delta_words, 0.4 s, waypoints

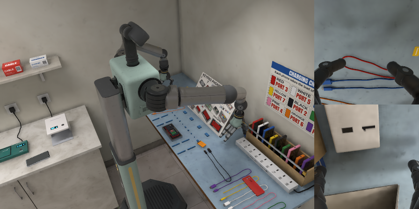R 394 1175 1199, -8 99 -10, -91 -11 -41, 126, tips 0 -75 145, 23 103 129, 0 74 147, -23 103 129. L -41 1141 1806, 0 100 1, 91 0 42, 63, tips 0 41 139, 23 -103 129, 0 -40 141, -23 -102 129. Base. Camera 2066, -6 59 81, 99 10 0

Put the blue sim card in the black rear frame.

R right 7 down 17 away 2 tipaway 0t500500500i500500500m500500500r500500500 L right 0 open 1t500500500i500500500m500500501r500500500 B500500500
